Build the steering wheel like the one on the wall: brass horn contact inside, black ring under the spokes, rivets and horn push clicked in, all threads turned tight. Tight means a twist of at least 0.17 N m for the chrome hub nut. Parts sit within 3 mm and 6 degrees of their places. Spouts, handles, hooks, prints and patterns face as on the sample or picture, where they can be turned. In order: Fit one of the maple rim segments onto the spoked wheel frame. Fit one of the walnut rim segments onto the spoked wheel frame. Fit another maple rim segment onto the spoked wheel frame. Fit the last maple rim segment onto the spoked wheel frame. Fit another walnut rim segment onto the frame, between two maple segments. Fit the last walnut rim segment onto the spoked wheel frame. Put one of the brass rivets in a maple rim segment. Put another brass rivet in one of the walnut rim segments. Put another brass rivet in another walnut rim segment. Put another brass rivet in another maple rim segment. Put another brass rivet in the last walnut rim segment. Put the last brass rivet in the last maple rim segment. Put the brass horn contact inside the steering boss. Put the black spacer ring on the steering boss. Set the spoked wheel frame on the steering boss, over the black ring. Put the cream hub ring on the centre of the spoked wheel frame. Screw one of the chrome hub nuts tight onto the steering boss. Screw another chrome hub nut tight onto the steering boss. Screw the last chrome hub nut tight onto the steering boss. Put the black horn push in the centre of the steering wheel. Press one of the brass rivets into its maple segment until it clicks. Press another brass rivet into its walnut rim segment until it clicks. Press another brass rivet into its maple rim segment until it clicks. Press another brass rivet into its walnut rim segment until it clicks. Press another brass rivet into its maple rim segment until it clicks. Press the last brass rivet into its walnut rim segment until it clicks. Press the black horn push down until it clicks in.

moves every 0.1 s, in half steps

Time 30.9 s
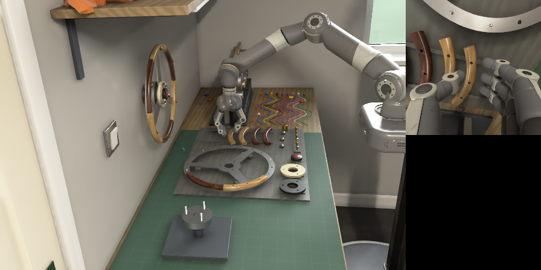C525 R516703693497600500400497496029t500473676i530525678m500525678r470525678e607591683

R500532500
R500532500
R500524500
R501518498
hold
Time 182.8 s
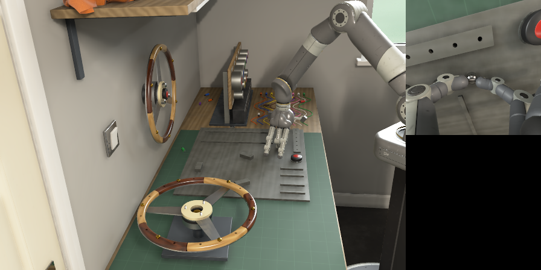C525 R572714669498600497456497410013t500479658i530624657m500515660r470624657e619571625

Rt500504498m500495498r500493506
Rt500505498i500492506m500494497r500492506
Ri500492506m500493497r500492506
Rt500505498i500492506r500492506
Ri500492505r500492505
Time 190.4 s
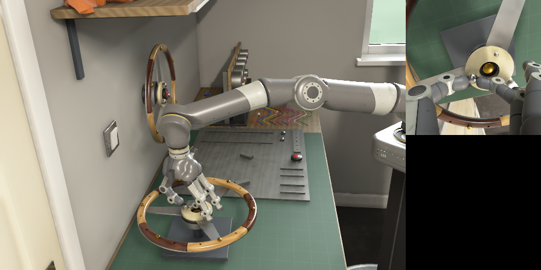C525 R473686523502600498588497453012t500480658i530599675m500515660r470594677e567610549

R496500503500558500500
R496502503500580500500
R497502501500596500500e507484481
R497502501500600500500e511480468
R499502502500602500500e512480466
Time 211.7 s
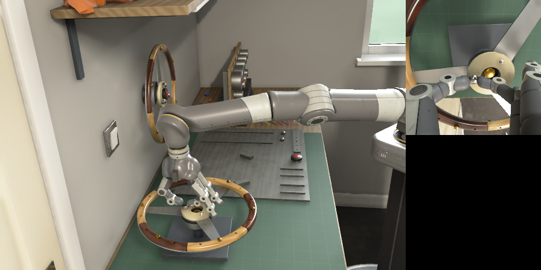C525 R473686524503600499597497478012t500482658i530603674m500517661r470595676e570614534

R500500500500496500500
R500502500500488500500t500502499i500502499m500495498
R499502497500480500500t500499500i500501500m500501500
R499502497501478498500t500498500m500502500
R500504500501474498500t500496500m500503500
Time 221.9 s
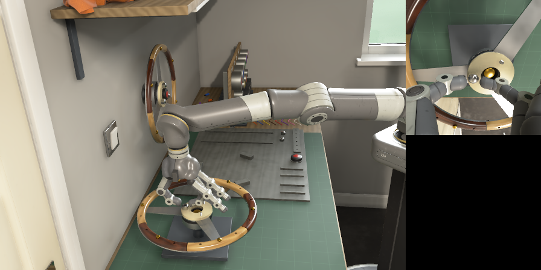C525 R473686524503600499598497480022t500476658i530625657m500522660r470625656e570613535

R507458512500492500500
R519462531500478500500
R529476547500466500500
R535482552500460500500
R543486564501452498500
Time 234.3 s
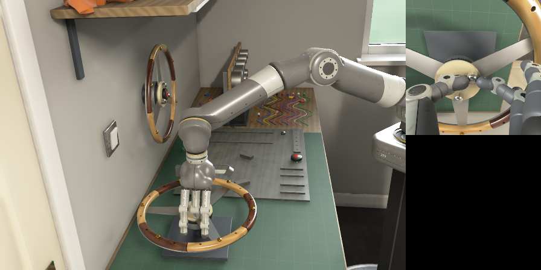C525 R485686514499600497473497404012t500480658i530596676m500515660r470595676e575589546

R498500499500598500500
R498500499500598500500
R500500500499598502500
R500500500499600502500
R500500500500602500500
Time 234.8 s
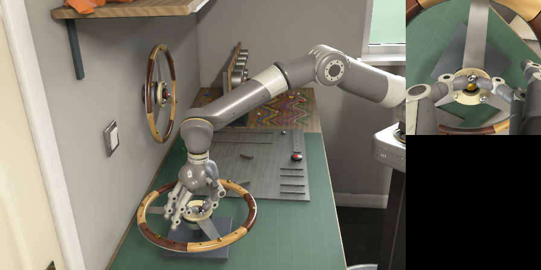C525 R485686515497600499406496467012t500480658i530596676m500515660r470595676e578587540

R498500499500602500500
R498500499500602500500
R500500500500602500500
R500500500500604500500
R498500499500604500500
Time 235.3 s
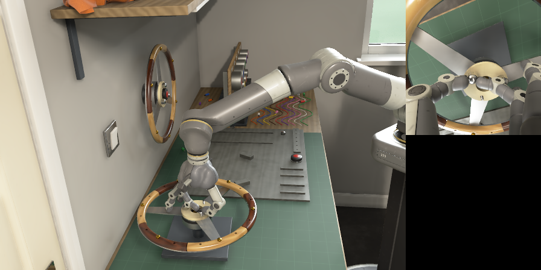C525 R485686515498600502421497562012t500480658i530596676m500515660r470595676e579589533

R498500499500606500500
R500500500500606500500t500506497i500498500m500493497
R500500500502606501500
R500500500502606501500
R500500500500606500500
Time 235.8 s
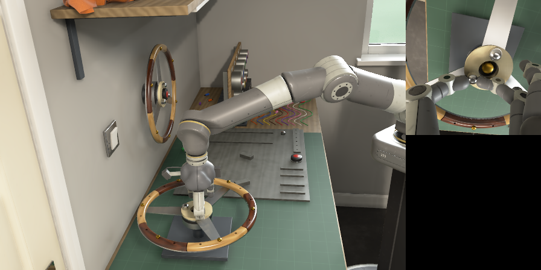C525 R485686515500600503512497599012t500480658i530594676m500515660r470595676e580593526

R500500500500606500500
R500500500500606500500
R500500500500606500500
R500500500500608500500
R501500498500608500500
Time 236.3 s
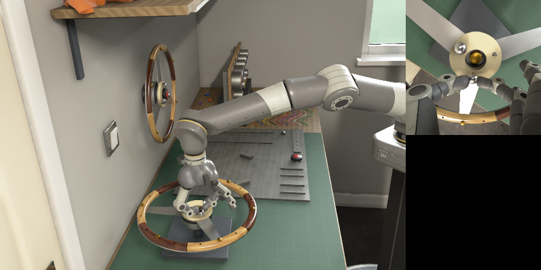C525 R485686515503600501592497540012t500481658i530594676m500516661r470595676e580597522

R499500497500606500500
R499500497500594500500
R500500500500556500500
hold
hold
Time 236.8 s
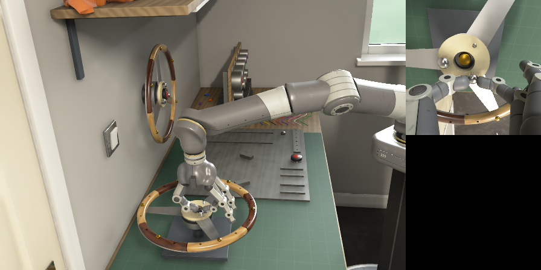C525 R485686515503600499599497486012t500481658i530594676m500516661r470595676e580600519

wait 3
R500502500t500504498m500491495
hold
hold
R500502500500492500500t500503499m500494497
R500502500500484500500t500501499m500498499
R500502500500482500500t500499500m500501500
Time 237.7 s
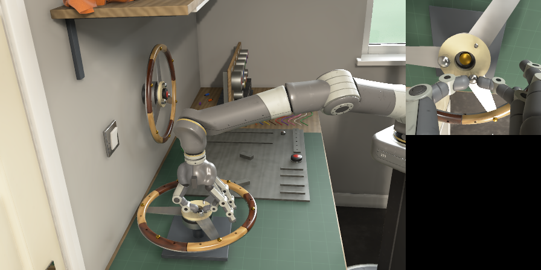C525 R485686515503600500600497492012t500481658i530594676m500516661r470595676e580600519

R500502500500474500500t500497500m500503500
R502502501500442500500t500496500m500504500
R501500503500408500500t500497500
R499498502500394500500t500499500i500510495m500503500r500510495
R500498500500392500500i500516492m500501500r500515492
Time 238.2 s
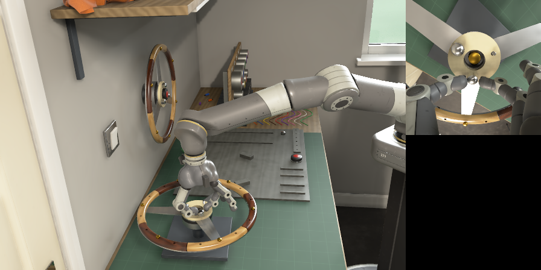C525 R485687515502600502584497554019t500478658i530596675m500520661r470596675e580597522

R500500500500392500500i500520489r500517490
R499498502500392500500i500514491m500500499r500516490
R497498501500392500500i500513491r500513491
R500500500500392500500i500510492r500511492
R500500500500392500500i500507494r500507494
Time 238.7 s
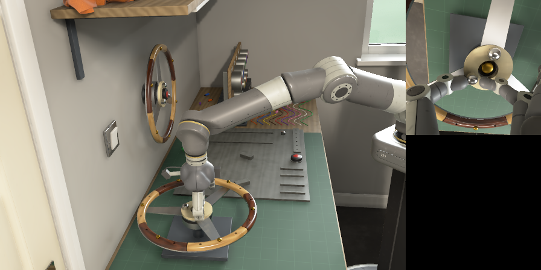C525 R485687515500600503495497600019t500478658i530621660m500520660r470620661e580592527

R500498500500394500500i500504497
R500498500500394500500
R498498499500396500500i500501499
R500500500500398500500
R500500500500398500500
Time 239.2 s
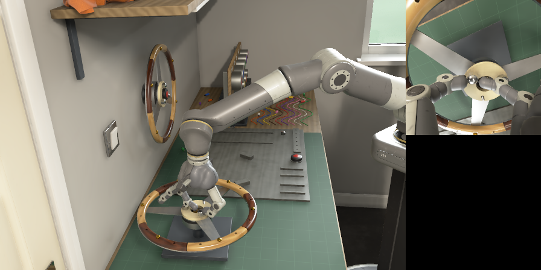C525 R485687515497600501412497548019t500478658i530624657m500520660r470624657e579588533

R500500500500398500500
R500500500500398500500
R500500500500398500500
R500500500501400498500
R501500498501402498500
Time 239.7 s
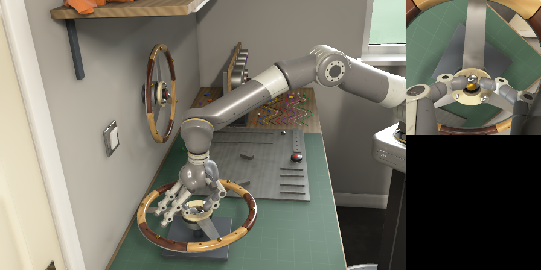C525 R485686514497600499412497453019t500478658i530624657m500520660r470624657e578587540

R500500500500404500500
R502500501500402500500
R502500501500402500500
R500500500500402500500
R501500498500402500500
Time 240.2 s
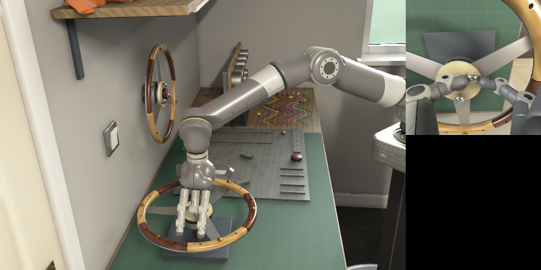C525 R485686514499600497487497401019t500478658i530624657m500520660r470624657e576589546

R500500500500402500500e489514523
R501500498500400500500e483522541
R502500501500400500500e480528552
R501500503500398500500e480534552
R500498500500398500500e481538544
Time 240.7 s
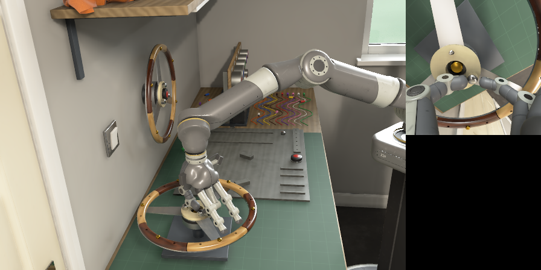C525 R486686514502600498575497434019t500478658i530624657m500520660r470624657e571595557

R498498499500430500500e487530527
R500500500500472500500
hold
hold
R500500500502510501500t500502500m500499500
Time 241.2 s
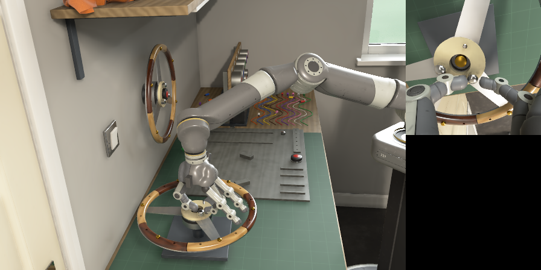C525 R486686514502600498592497461019t500478658i530624657m500520660r470624657e570599561

R500500500500518500500t500505500m500495500
R501500498500520500500
R500500500500526500500t500499500m500495500
R501500498500554500500m500499500e506484483
R501500498500586500500t500501499i500499501m500497499r500499501e515468463
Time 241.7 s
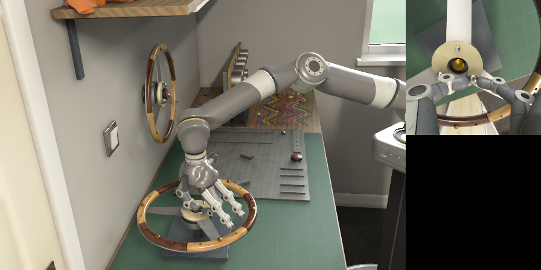C525 R485687514502600498577497436014t500479658i530624657m500516660r470624657e570597559

R500500500500600500500t500503498i500495504m500496497r500494505e519464451
R500498500500604500500t500505498i500493506m500495497r500493506e520468448
R500498500500602500500i500492506m500494497r500492506e518476458
R498498499499600502500t500506498i500492506m500493497r500492506
R500498500499598502500i500492506r500492506
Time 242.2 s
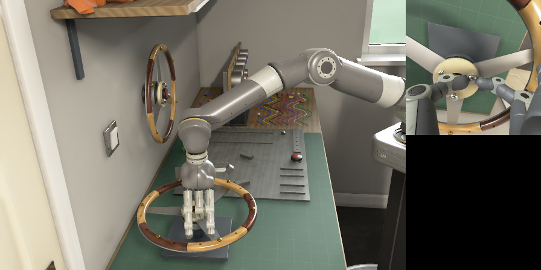C525 R485687514499600497489497401013t500480658i530616664m500516660r470615664e575590548

R499498502500598500500i500492505m500492496r500492505
R500500500500598500500t500506497i500492505r500492505
R500500500500598500500i500492505r500492505
R500500500500598500500i500492505r500492505
R500500500500598500500i500492504r500492504
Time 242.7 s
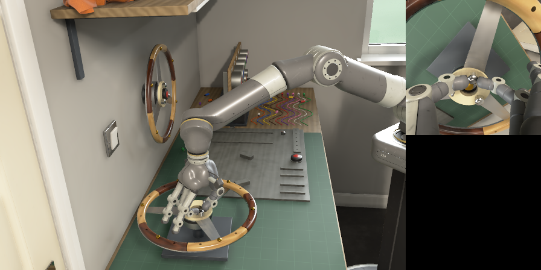C525 R485687514497600499413497451013t500480658i530604672m500516660r470603672e577588542

R500500500499598502500i500491504
R500500500499600502500i500493503r500496502
R499500502500602500500r500496502
R500500500500602500500
R500500500500602500500
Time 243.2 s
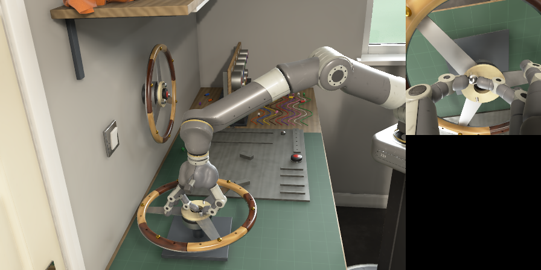C525 R485687515497600501411497545013t500480658i530595676m500516660r470595676e579588535

R500500500500602500500
R500500500500604500500
R500500500500606500500
R500500500500606500500
R500500500502606501500
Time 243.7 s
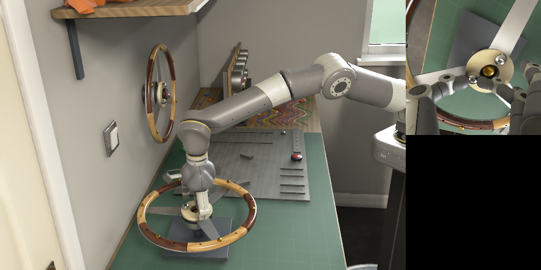C525 R485687515500600502491498600013t500480658i530595676m500516660r470595676e580592528

R500500500502608501500
R500500500500608500500
R500500500500608500500
R500500500500608500500
R500500500500608500500
